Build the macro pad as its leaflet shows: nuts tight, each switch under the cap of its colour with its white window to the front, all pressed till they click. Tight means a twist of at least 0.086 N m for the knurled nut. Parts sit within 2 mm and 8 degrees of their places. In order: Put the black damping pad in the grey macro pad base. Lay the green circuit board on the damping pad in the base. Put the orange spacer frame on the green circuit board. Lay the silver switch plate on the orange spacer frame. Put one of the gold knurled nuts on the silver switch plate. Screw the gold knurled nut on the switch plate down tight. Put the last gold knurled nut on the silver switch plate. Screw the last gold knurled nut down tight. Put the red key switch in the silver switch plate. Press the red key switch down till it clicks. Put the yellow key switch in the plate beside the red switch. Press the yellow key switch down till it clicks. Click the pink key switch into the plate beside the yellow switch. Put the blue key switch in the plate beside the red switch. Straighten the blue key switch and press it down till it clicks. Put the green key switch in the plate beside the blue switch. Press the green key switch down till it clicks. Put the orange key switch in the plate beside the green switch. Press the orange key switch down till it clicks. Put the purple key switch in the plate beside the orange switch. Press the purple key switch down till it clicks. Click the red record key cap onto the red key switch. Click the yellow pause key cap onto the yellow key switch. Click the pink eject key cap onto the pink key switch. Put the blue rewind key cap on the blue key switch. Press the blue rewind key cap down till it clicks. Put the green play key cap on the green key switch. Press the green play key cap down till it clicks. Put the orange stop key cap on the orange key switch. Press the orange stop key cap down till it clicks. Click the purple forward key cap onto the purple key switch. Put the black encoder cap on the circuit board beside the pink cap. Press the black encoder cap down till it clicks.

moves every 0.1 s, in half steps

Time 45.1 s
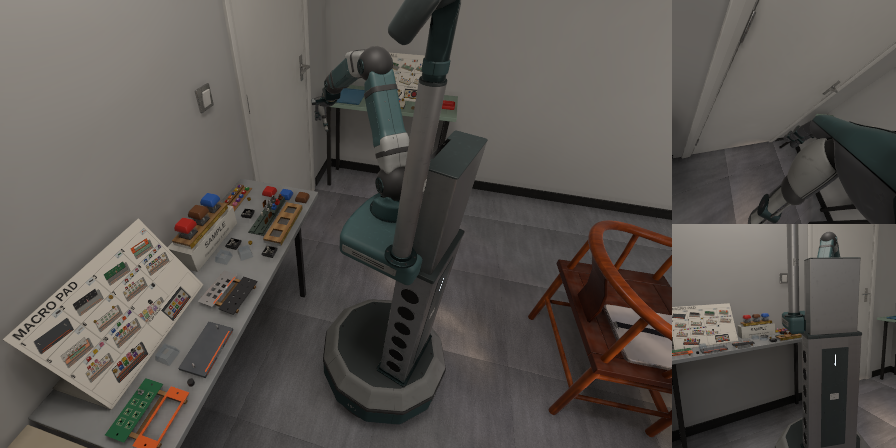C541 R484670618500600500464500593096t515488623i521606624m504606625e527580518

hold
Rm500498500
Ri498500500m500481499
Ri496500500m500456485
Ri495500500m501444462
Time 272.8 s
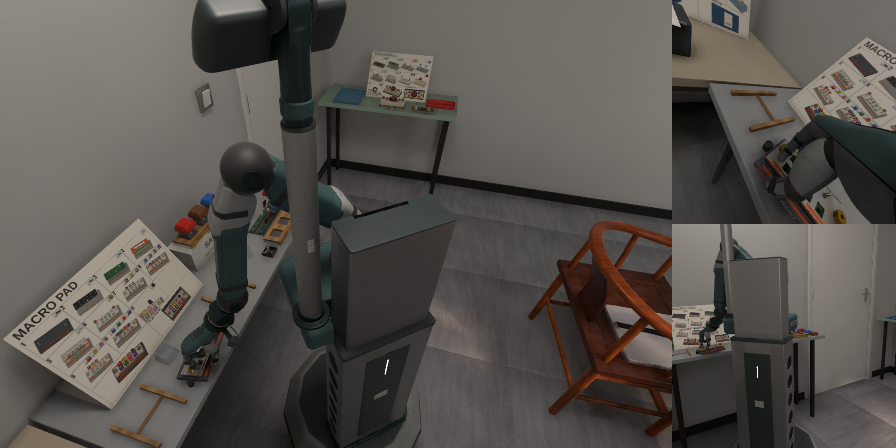C541 R411727369504599486403500477015t515524624i516565625m506543574e457590395

R501500483500496500500
R497500485500496500500i500503500
R492500485i500504501
R489500488i500504501
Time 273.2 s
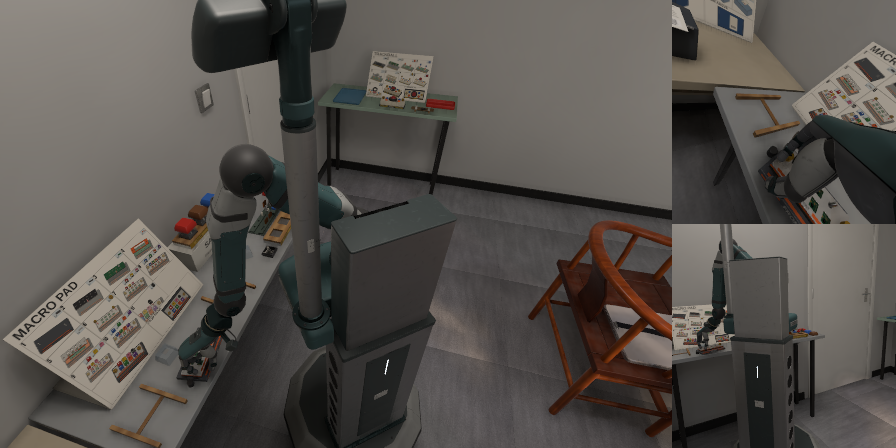C541 R411727366504599487403500475015t515524624i516565625m506543574e457591394

R486500491i499505501
R485500496i499506501
R484500500500502500500
R485498506i499505500
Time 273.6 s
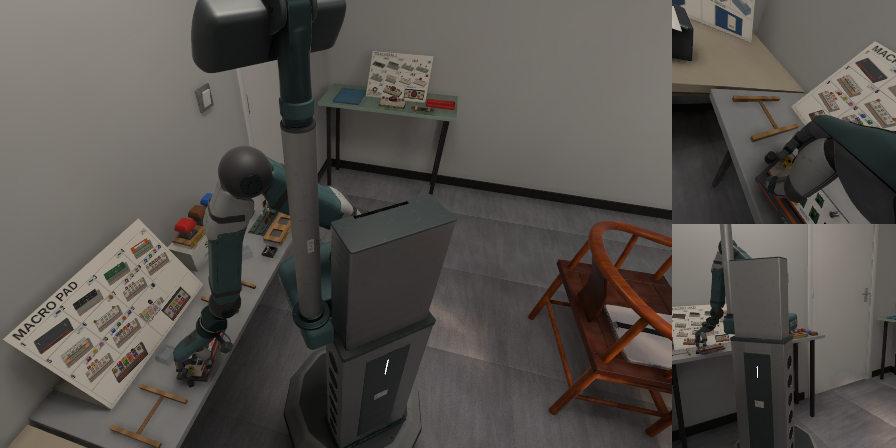C541 R408727364504599487403501475017t515524624i516570626m506543574e457591394

R488498508500502500500i499503500
R489500509500504500500
R491500514i499500500
R494500516500504500500i500498499
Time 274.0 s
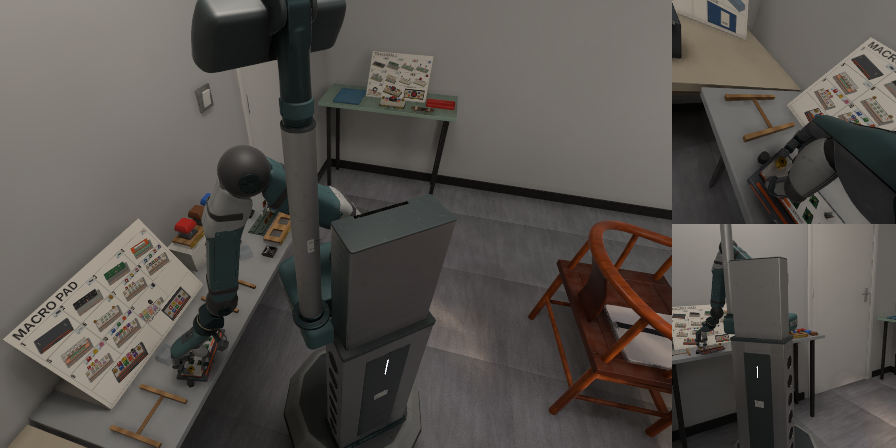C541 R405727366504599487403501477018t515524624i515573626m506543574e456592395

R499500517500504500500i500497499
R500500516500504500500i500497500
R500500513
Ri500498500
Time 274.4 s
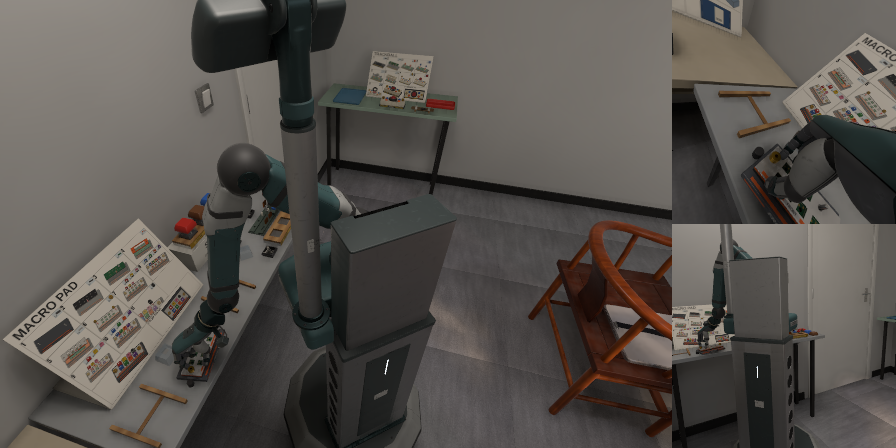C541 R405727369503599487402501479017t515524624i515570626m506543574e456591396

hold
hold
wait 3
R507498504
R513498506
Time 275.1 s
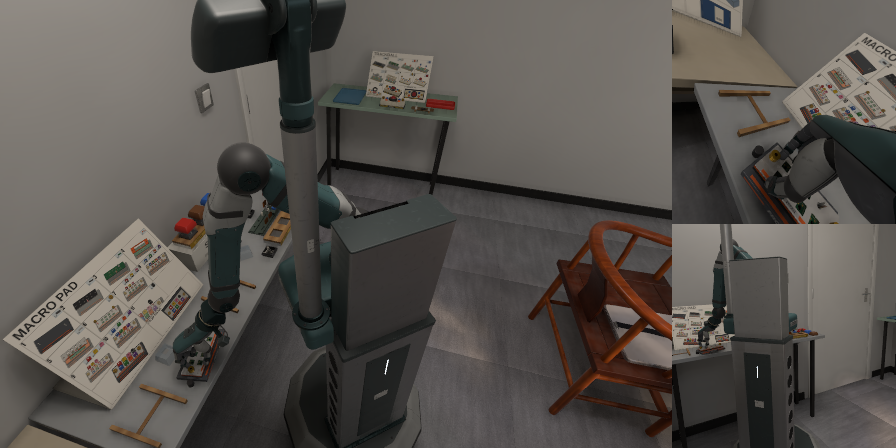C541 R406727370503599487402501479017t515524624i515570625m506543574e456591396

R516500506
R517500504
R517500498500498500500
R516500493
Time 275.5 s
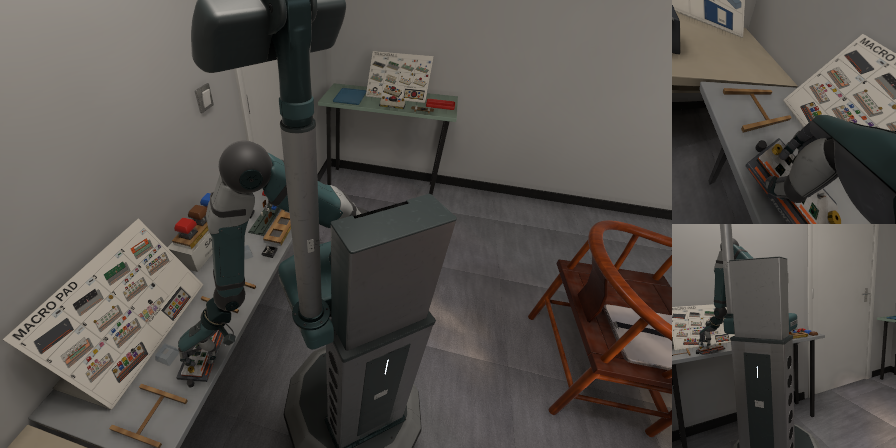C541 R409727371503599487402500479017t515524624i514570625m506543574e457590396

R513500490500496500500
R512500486500496500500
R507500482500496500500i501499500
R504500480500496500500
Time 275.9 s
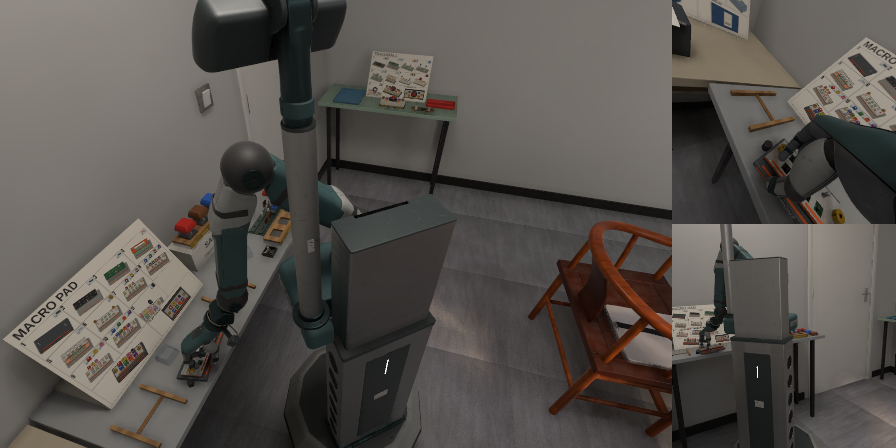C541 R411727369504599487403501477015t515524624i515566625m506543574e457590395

R498502480500496500500
R494502482500496500500i500503501
R492502485i500504501
R490502487i500506501
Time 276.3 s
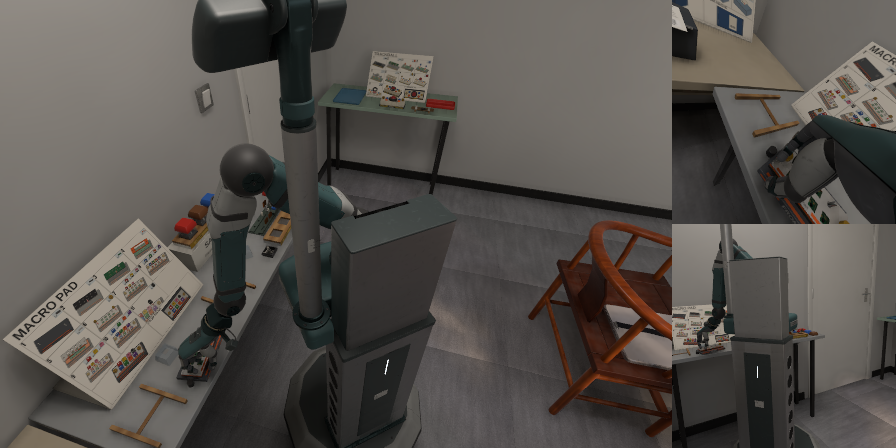C541 R410727366504599487403500475015t515524624i516565625m506543574e457591394

R486500491i499507501
R484500494i499507501
R483500499i499507501
R483500504500502500500i499506501
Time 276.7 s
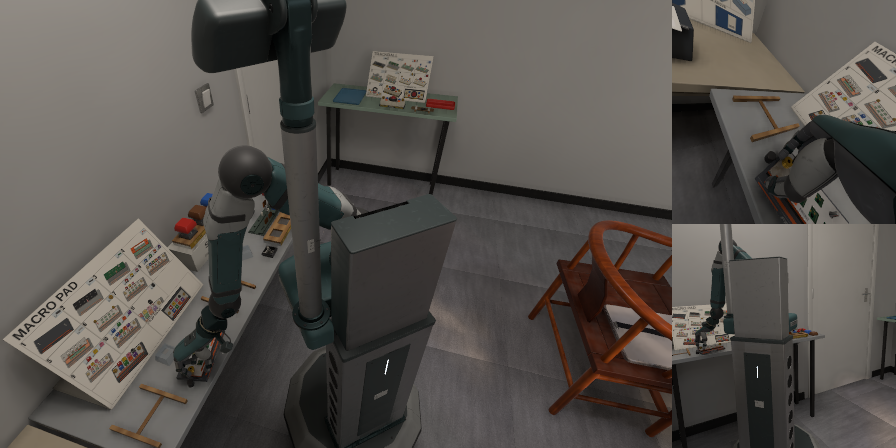C541 R407727365504599487403501475018t515524624i516572626m506543574e457591394

R485500508500504500500i499503500
R491500511i499499500
R494500513500504500500i500497499
R497500513i500496499
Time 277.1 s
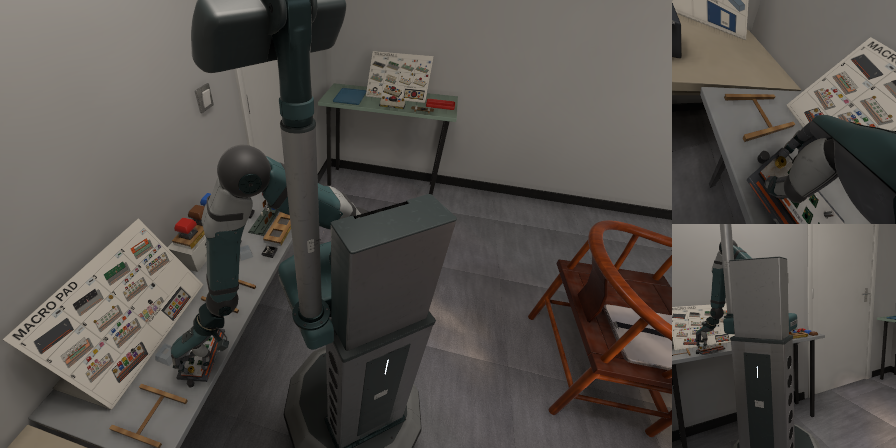C541 R405727367504599487403501477018t515524624i515572626m506543574e456592395

R500500513500504500500
R504500514i500497500
R508500515i500496500
R513498513
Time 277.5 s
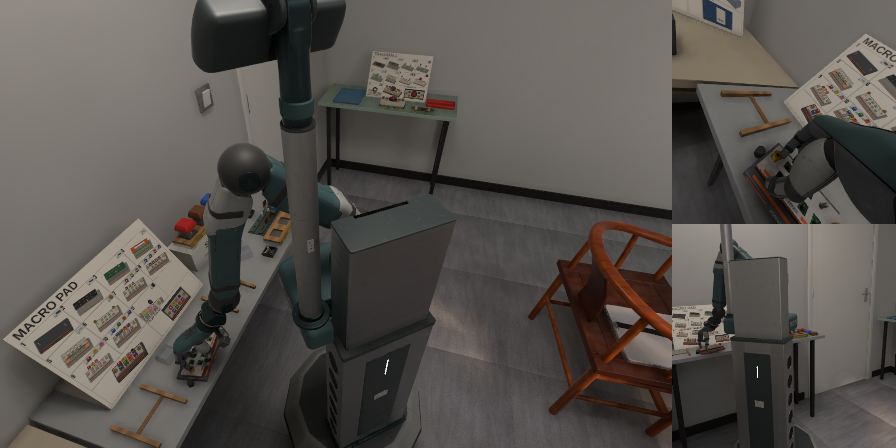C541 R406727369504599487402501479018t515524624i515573626m506543574e456591396

R514498509i500495499
R515500504i500493499
R516500500
R517500496500498500500i501493499
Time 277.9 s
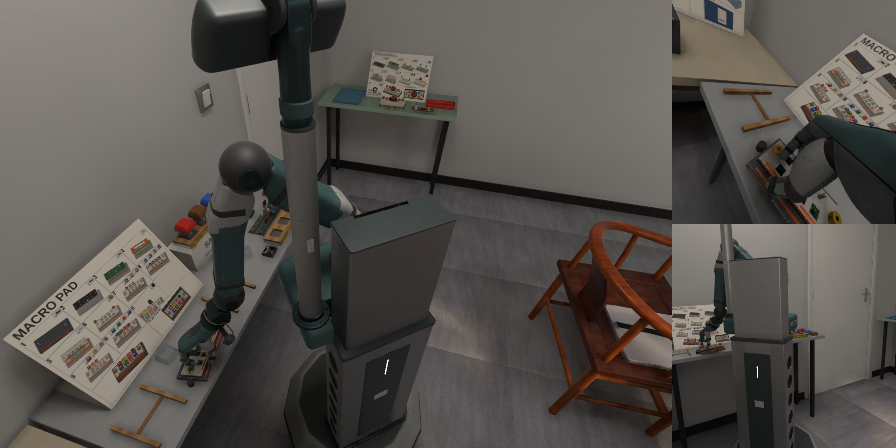C541 R409727370504599487402501479017t515524624i514570625m506543574e456590396

R515500492500496500500
R510500488
R507500485500496500500i501499500
R503500484500496500500
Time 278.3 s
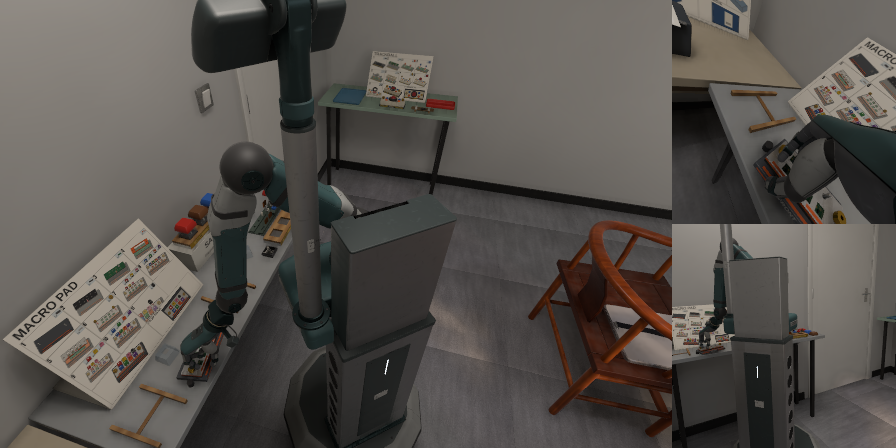C541 R411727368504599487403501476014t515524624i516565625m506543574e457590395

R500500484500496500500i500502500
R497500485i500503500
R493500486500498500500i499504501
R491500489i499505501
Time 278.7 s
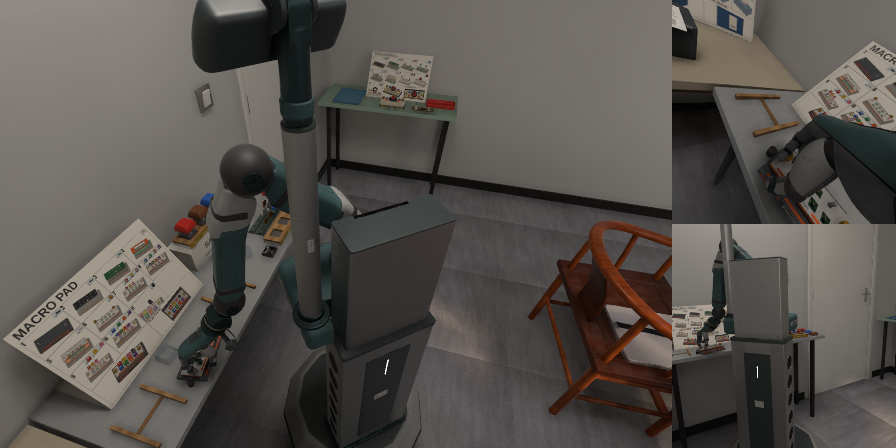C541 R411727366504599487403501475014t515524624i516565624m506543574e457591394

R486500491i499506501
R484500494i499507501
R483500499500502500500i499508501
R485500503i498508501
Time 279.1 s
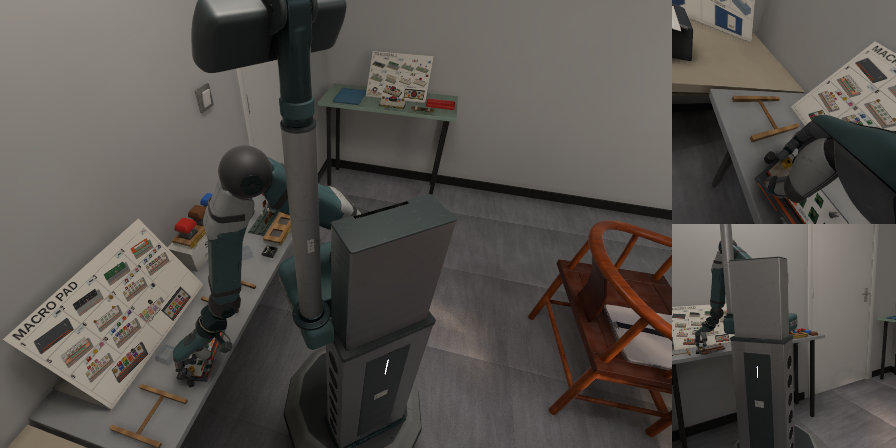C541 R407727364504599487403501475017t515524624i516570625m506543574e457591394

R488500508500504500500
R490500512i499502500
R494500513500504500500i500497500
R496500515
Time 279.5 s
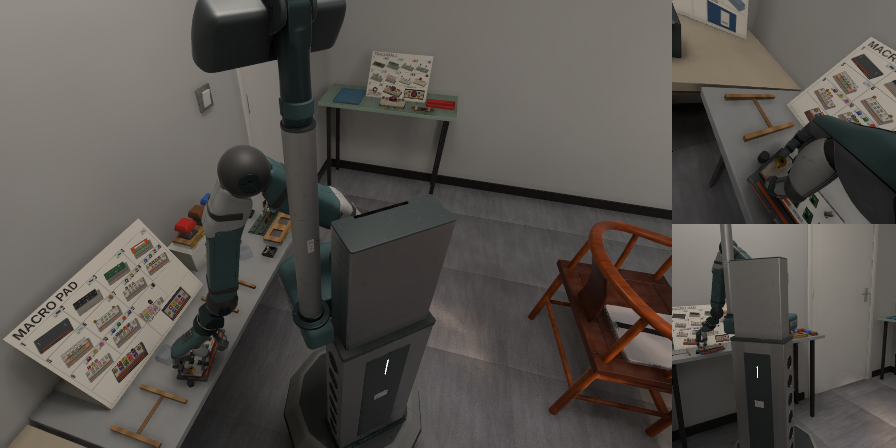C541 R406727366504599487403501477019t515524624i515573626m506543574e456592395

R497498516500504500500
R499498517500504500500i501497499
R500500513i501497499
Ri500497499
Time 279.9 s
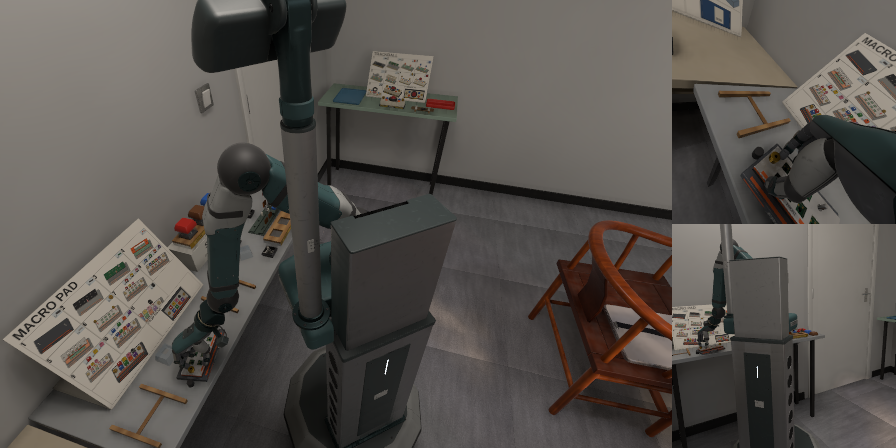C541 R405727369504599487402501479017t515524624i516570625m506543574e456591396

Ri500499500
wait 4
R507500504
R512498507
R516498506
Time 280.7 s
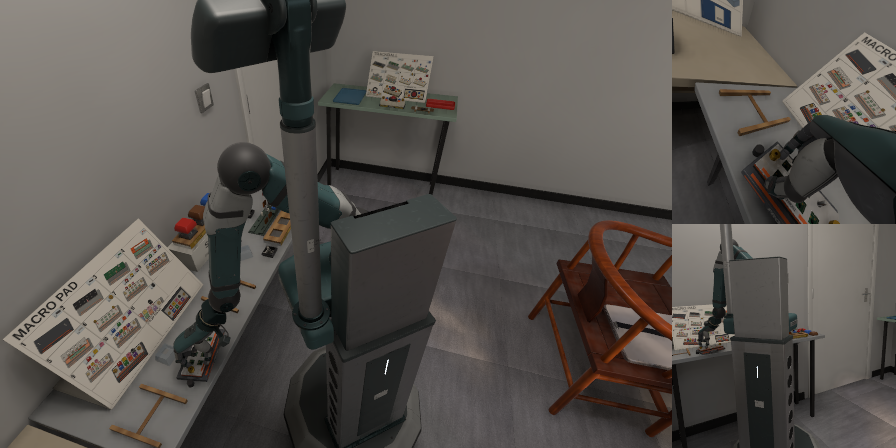C541 R406727370504599487402501479017t515524624i515570625m506543574e456591396

R519500503
R517502498500498500500i500498500
R515500494
R513500490500496500500
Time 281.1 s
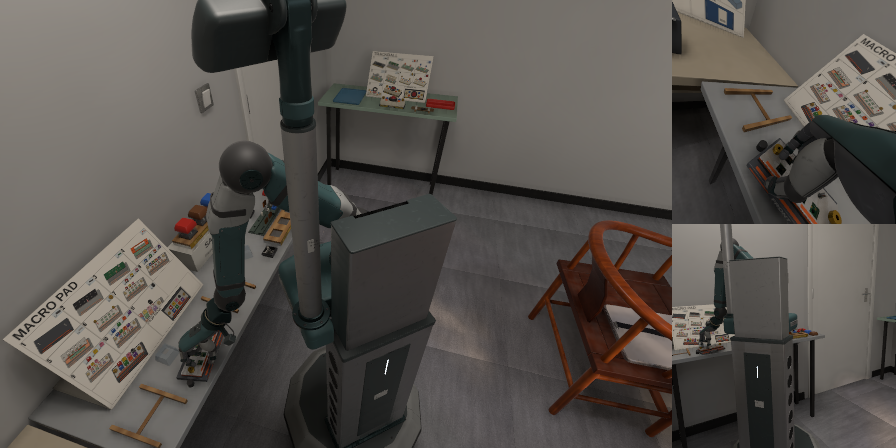C541 R409727370504599487402501479017t515524624i515570625m506543574e457590396

R513500487i500498500
R508500484500496500500i501497500
R504500480500496500500
R500500479500496500500
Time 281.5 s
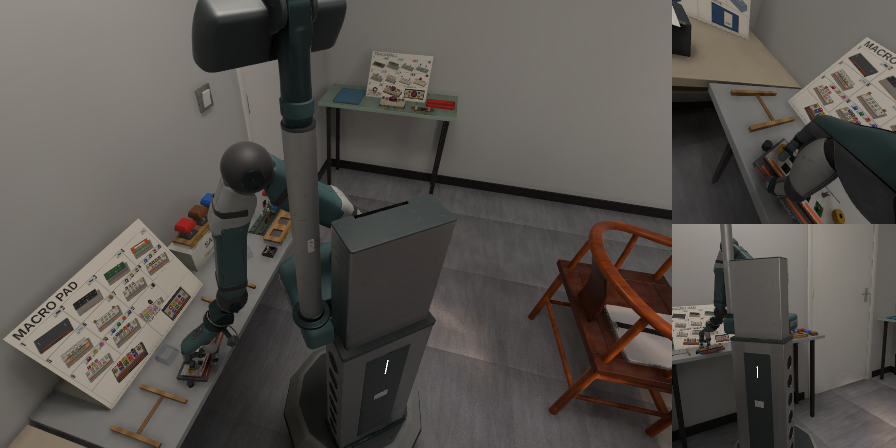C541 R411727369504599487403501477016t515524624i515567625m506543574e457590395

R497500482500496500500
R493500484i500504500
R490502487500498500500i500505500
R486502491i500506501
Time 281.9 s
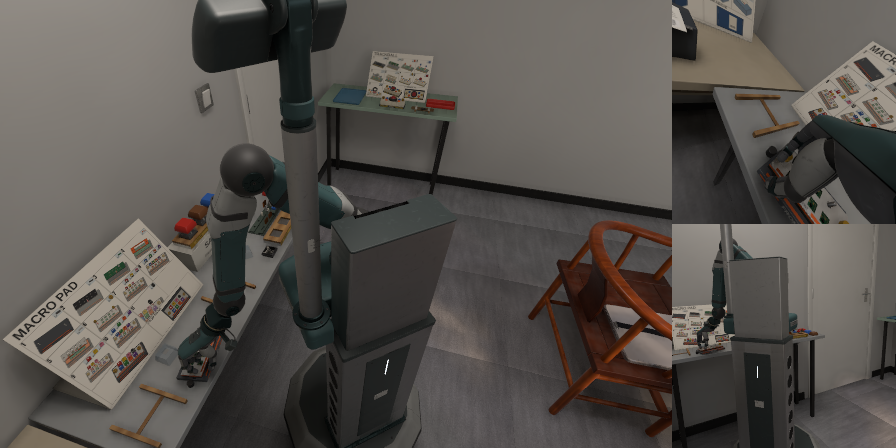C541 R410727365504599487403501475014t515524624i516564624m506543574e457591394

R484500494i499508501
R483500499500502500500i499509502
R482500503i498510502
R484500507500504500500i498510502
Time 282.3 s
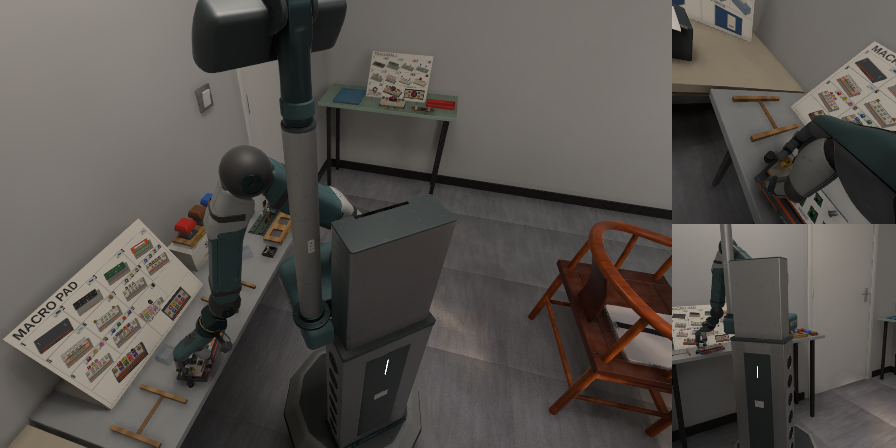C541 R408727365504599487403501475015t515524624i517567625m506543574e457591394

R487500513
R493500515500504500500i499500500
R497500513i500496499
R500500513500504500500i500495499
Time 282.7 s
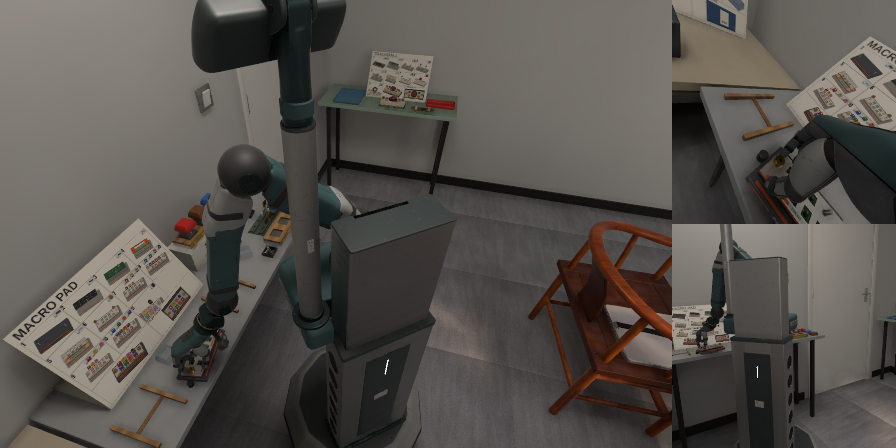C541 R406727367504599487403501477019t515524624i515573626m506543574e456591395

R503500515
R507500514i500497499
R511500512i500496499
R512498507
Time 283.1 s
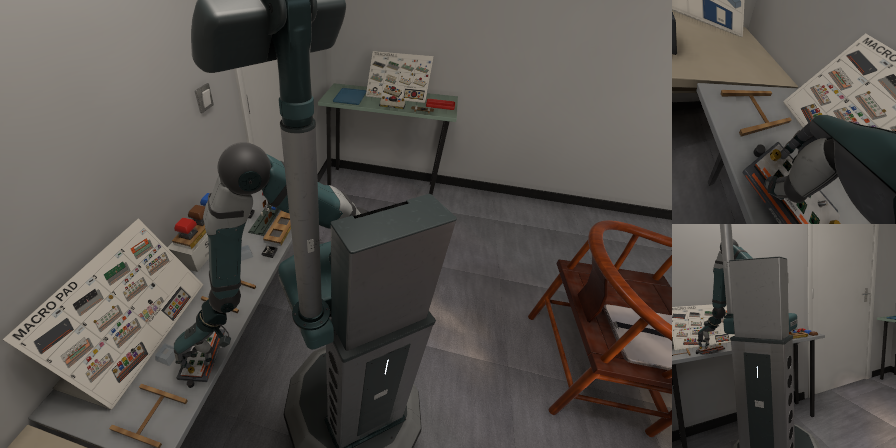C541 R407727370504599487402501479018t515524624i515571625m506543574e456591396

R515498504i501496500
R516500500i501496500
R515500497500498500500i501495500
R512500492
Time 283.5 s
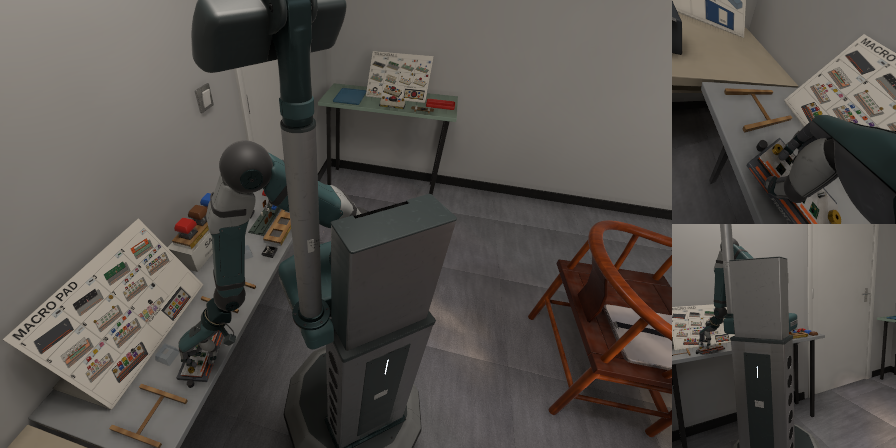C541 R409727370504599487402501479016t515524624i515569625m506543574e457590396

R512500489500496500500
R510500485i500499500
R504500483500496500500i500501500
R498500483500496500500i500502500
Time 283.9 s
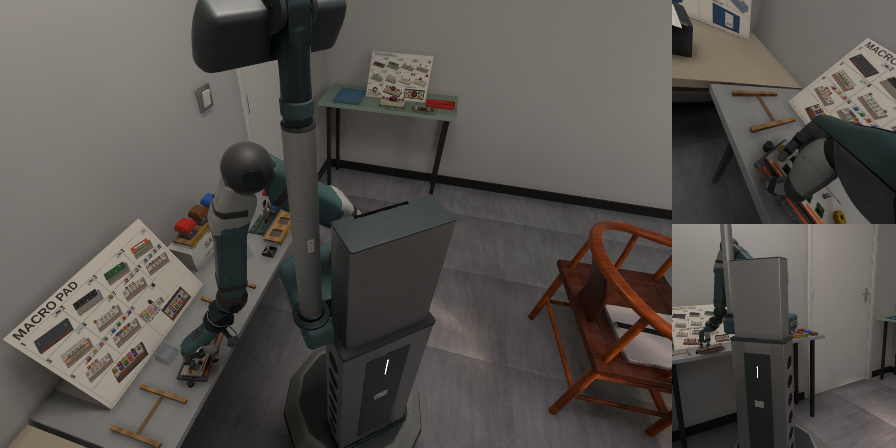C541 R411727368504599487403501476015t515524624i515566625m506543574e458590395

R497500485i500503500
R493502486500498500500i500505500
R489502488i499506501
R486500491i499507501
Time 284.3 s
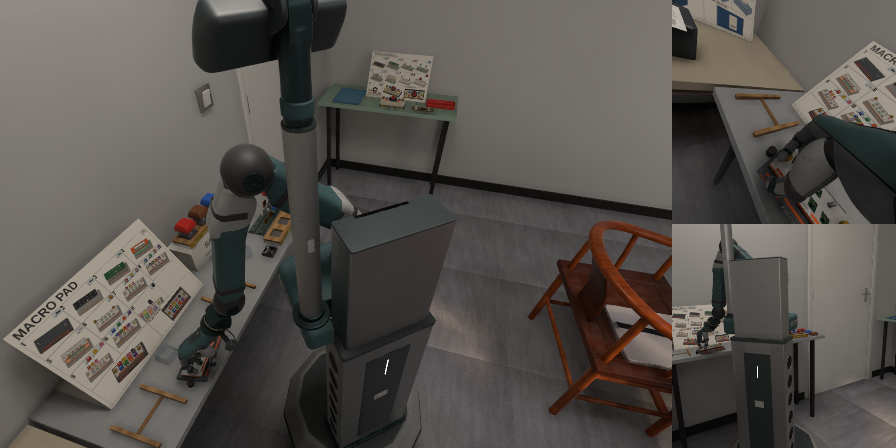C541 R410727365504599487403501475014t515524624i516564624m506543574e457591394

R484500494i499509502
R483500499i498510502
R483500504500502500500i498510502
R485500508500504500500i498508501
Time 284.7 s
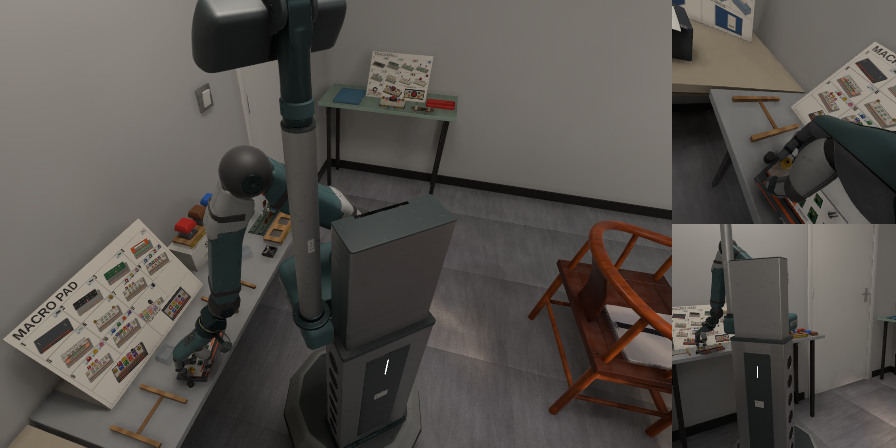C541 R408727364504599487403501475017t515524624i516570626m506543574e457591394

R490500512
R494500513500504500500i500498499
R496500515500504500500i500495499
R497500516500504500500
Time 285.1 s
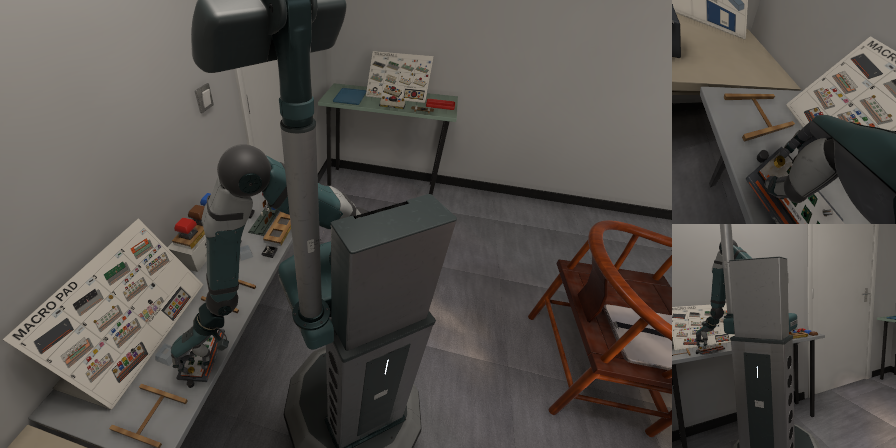C541 R406727367504599487403501478019t515524624i515573626m506543574e456591395

R499498517500504500500i500496500
R498498512
Ri501497500
R499500502i500499500
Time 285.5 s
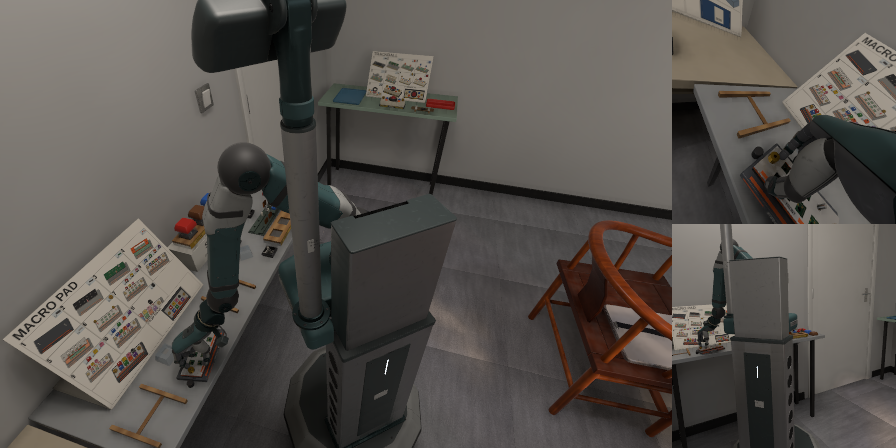C541 R405727369504599487402501479017t515524624i515569626m506543574e456591396

hold
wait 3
R507500504
R515500507
R518500507
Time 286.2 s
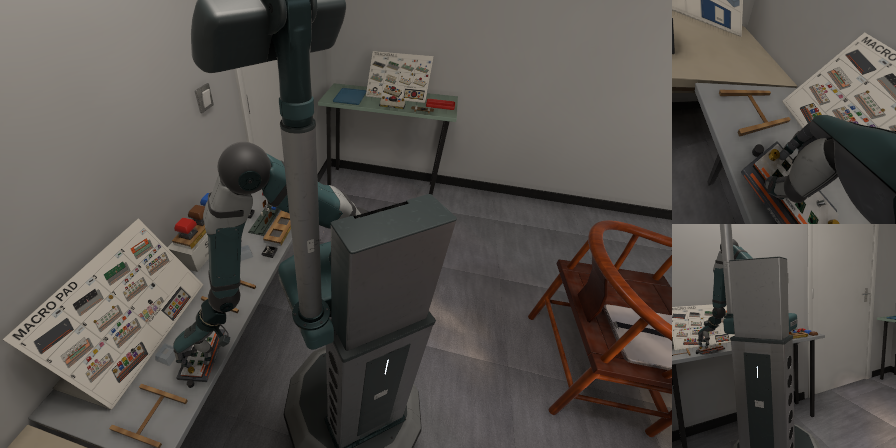C541 R406727370504599487402501479017t515524624i515570626m506543574e456591396

R517500501
R517500496500498500500
R514500493500496500500
R513500490
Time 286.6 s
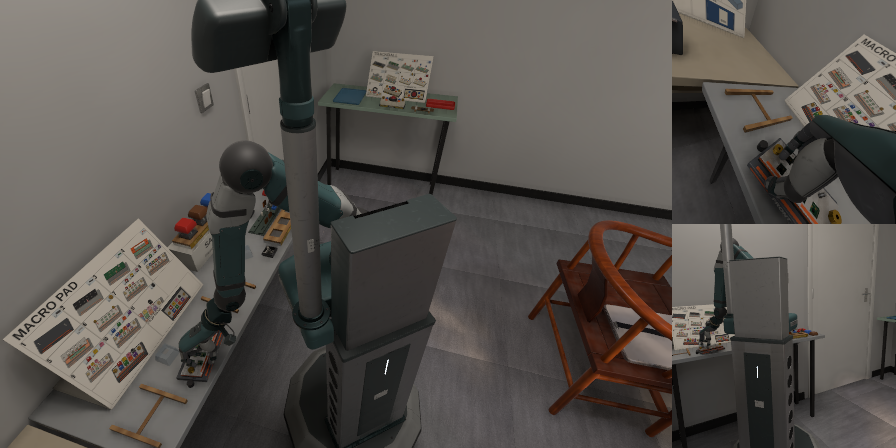C541 R410727370504599487402501478017t515524624i514571626m506543574e457590396

R510502488500496500500i501498499
R510502482500496500500
R507500480500496500500i502497499
R501500477500496500500
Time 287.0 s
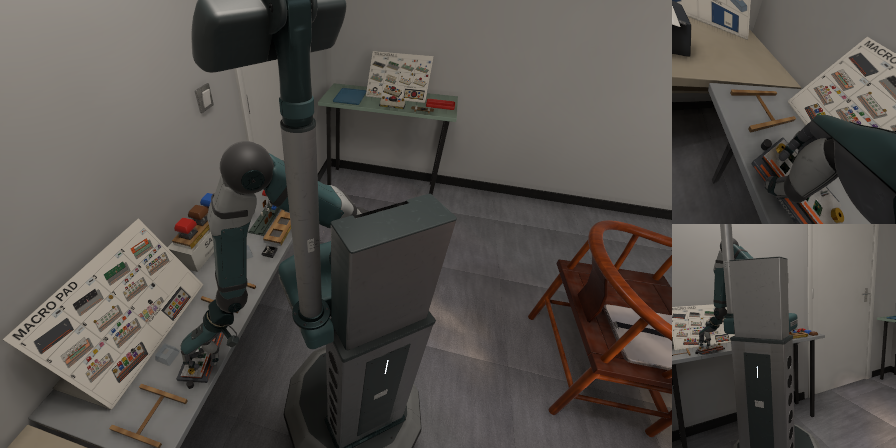C541 R411727368504599487403501477016t515524624i515567624m506543574e457590395

R497500479500496500500
R493500484i500503501
R490502487500498500500i499505501
R485500490i499506502
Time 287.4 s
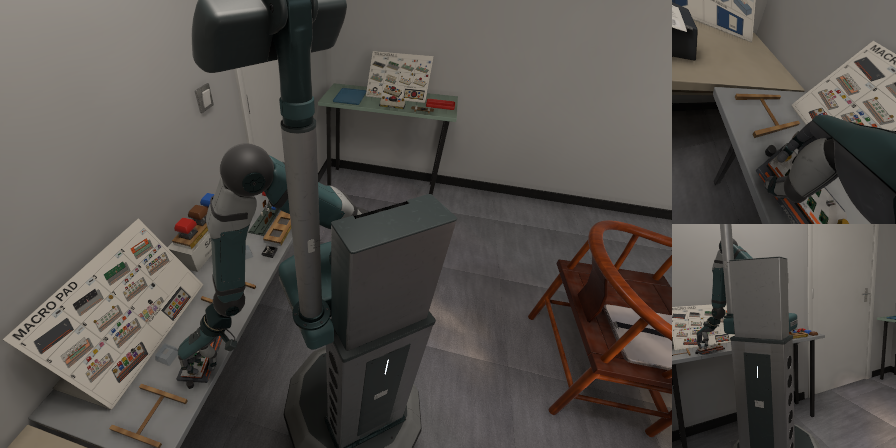C541 R410727365505599487403501475014t515524624i516563624m506543574e457591394

R482500493i499509502
R481500497i498511502
R483500504500502500500i498512502
R484500510500504500500i497513502
